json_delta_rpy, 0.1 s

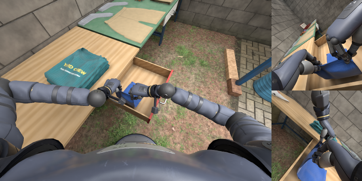R 390 17 821, 10 30 -95, 32 89 32, 0, tips 15 38 125, 23 49 125, 6 50 126, -10 43 56, -22 42 51. L 442 106 827, 23 -7 -97, -93 27 -24, 0, tips 16 -42 126, 27 -50 126, 6 -51 127, -10 -43 56, -22 -42 51. Base. Head 0 60. Camera 117 0 1381, 50 0 -87, 0 -100 0

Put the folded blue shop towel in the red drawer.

{"right": {"position": {"x": 1.8, "y": -1.1, "z": -6.3}}, "left": {"position": {"x": 2.3, "y": -1.9, "z": -5.7}, "rotation": {"roll": 0.2, "pitch": 0.6, "yaw": 0.0}}}
